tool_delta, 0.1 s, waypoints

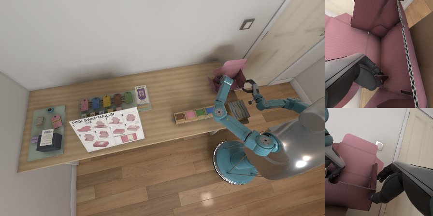R 730 1074 706, -41 59 70, 18 -70 69, 45, tips 14 16 124, 20 75 125, 4 77 125. L 532 1126 774, -29 92 25, -63 2 -78, 0, tips 10 -37 123, 21 -48 124, 4 -50 124. Base. Camera 1151, 2 91 41, 100 -2 0

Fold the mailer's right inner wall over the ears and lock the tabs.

R508503505500500500492t501505499i501495499m500500500 L507501514499503503500t509471487i498519490m500506496 B500500500
